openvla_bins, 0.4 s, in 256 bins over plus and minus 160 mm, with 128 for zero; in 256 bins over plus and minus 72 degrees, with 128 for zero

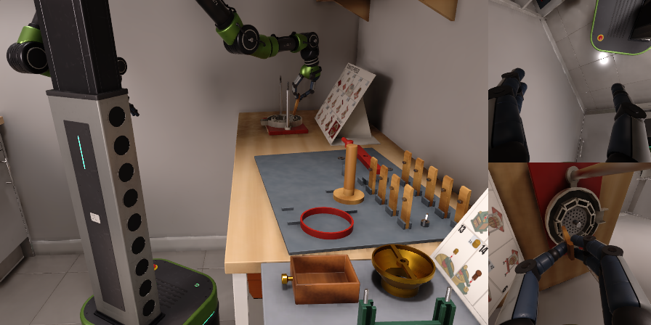R 245 -297 1627, -36 82 45, -93 -29 -21, 3, tips 0 -11 145, 12 10 146, -12 9 146. L -521 -176 1578, 19 79 58, -48 59 -65, 126, tips 0 75 145, 12 -74 147, -12 -74 147. Base. Camera 1339, -4 -93 -36

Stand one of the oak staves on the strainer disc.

130 131 128 127 128 126 0 128 128 128 128 128 128 128 128 128 128 128 128 128 128 128 255 128 128 128 128 128 128 128 128 128 128 128 128
